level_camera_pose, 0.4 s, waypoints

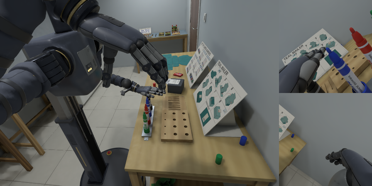R -32 137 279, 0 100 0, 99 0 -12, 96, tips 15 -12 123, 21 106 124, 4 106 125, -13 107 122, -28 104 102. L 16 568 806, 50 83 -26, -74 56 37, 29, tips 56 -104 74, 27 -144 97, 5 -153 102, -17 -145 98, -40 -123 85. Base. Camera 657, -7 52 85, 99 13 0
R492534320500600500599500488096t500500500i500500500m500500500r500500500l500500500 L504642452550583474426556537029t500500500i500500500m500500500r500500500l500500500 B500500500

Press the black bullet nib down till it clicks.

L504645452550583475426556537029i500501501l500501501
